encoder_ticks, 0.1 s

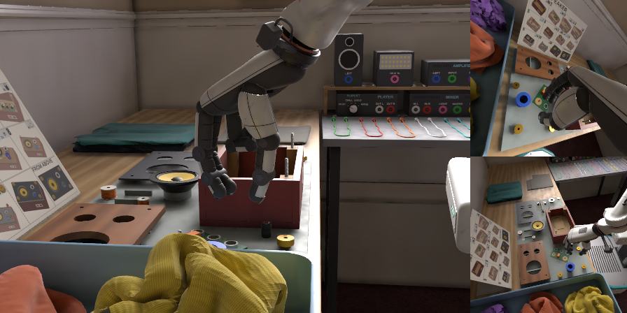R joints -46 7 124 -63 53 86, 479 276 129, -2 0 -100, 94 -35 -2, 35, tips 22 36 177, 33 91 178, 9 92 178, -14 57 94, -30 56 85. Torso joints 450. Base. Camera 257 999 347, 29 -93 -23, -96 -29 -2
1526,2123,3453,1333,2651,3026,35,22,36,177,33,91,178,9,92,178,-14,57,94,-30,56,85,450,0,0,2048

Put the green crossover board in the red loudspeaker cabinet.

1581,2180,3418,1302,2625,3062,25,22,41,176,34,88,178,9,89,178,-14,57,95,-30,56,85,450,0,0,2048
